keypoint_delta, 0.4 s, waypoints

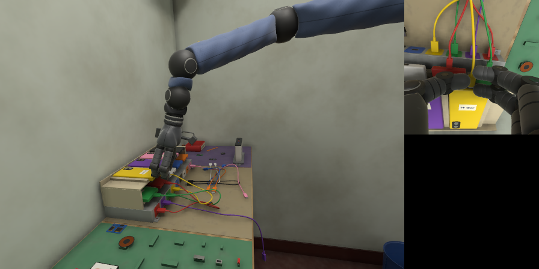R -145 280 617, -26 97 -2, -16 -7 -98, 3, tips 0 -14 159, 15 11 159, -15 13 161. Base. Camera 1200, -1 23 97, 100 5 0

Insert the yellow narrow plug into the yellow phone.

R500502509490498485494497493t500515490i500491495m500485492 B500500500
